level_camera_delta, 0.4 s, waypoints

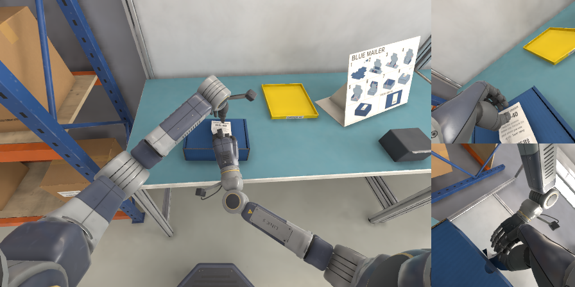R 13 523 439, -2 39 92, -23 -90 38, 0, tips 15 43 123, 23 52 125, 6 52 124, -10 43 55, -22 42 51. L 27 509 526, 8 100 3, 0 3 -100, 10, tips 15 -34 125, 21 -59 125, 4 -60 125, -12 -60 122, -28 -62 109. Base. Head 0 52. Camera 1535, 0 79 62, 100 0 0

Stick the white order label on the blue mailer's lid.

R500500500500500500500t503507498i499494497m500497498r500500500l500500500 L506531499500500500499t500500500i500500501m500499500r500500500l500500500 B500500500
